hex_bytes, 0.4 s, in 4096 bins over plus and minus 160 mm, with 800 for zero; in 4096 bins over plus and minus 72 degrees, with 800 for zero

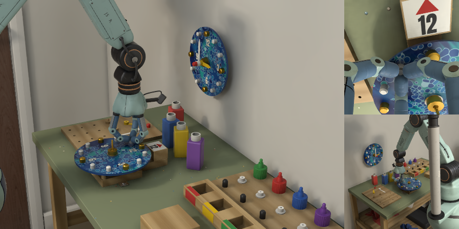R -108 714 1424, 1 100 1, -22 1 -98, 6, tips 0 -13 133, 9 6 133, -10 5 132. Base. Camera 779, 0 41 91, 100 -1 0

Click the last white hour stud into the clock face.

7F9804889800800800DC480683A7C07CF7CE7968377E9792800800800
